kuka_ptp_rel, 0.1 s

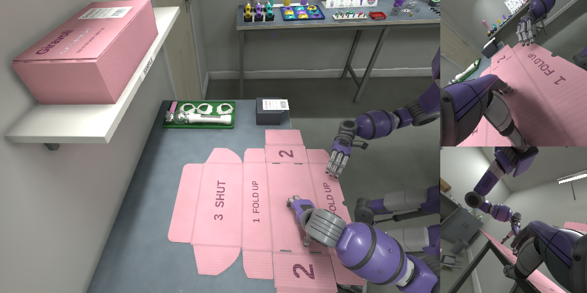R joints 21 27 -34 104 114 -50 -100, 295 59 813, 8 79 -60, 0 60 80, 42, tips 15 19 124, 21 75 125, 4 77 125, -12 80 122. L joints 13 30 22 117 67 -91 -60, 351 301 813, 5 4 -100, -48 88 1, 96, tips 15 17 120, 21 -107 124, 4 -111 121, -13 -112 119. Torso joints 427. Base. Camera 374 704 1552, 37 -58 -73, -88 -48 -6

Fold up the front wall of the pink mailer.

R: PTP_REL {A1 1.66, A2 1.35, A3 -2.26, A4 3.54, A5 -5.35, A6 4.57, A7 8.00}
R: GRIP(47.9)
R: SET_thumb({thumb_x 0.1, thumb_y -5.6, thumb_z 0.5})
R: SET_index({index_x 0.0, index_y 5.9, index_z 0.5})
R: SET_middle({middle_x 0.0, middle_y 4.0, middle_z 0.5})
R: SET_ring({ring_x 0.0, ring_y 2.7, ring_z 0.0})
L: PTP_REL {A1 -0.06, A2 0.00, A3 0.08, A4 -0.03, A5 0.06, A6 0.03, A7 -0.09}
L: SET_index({index_x -0.1, index_y -0.3, index_z -1.1})
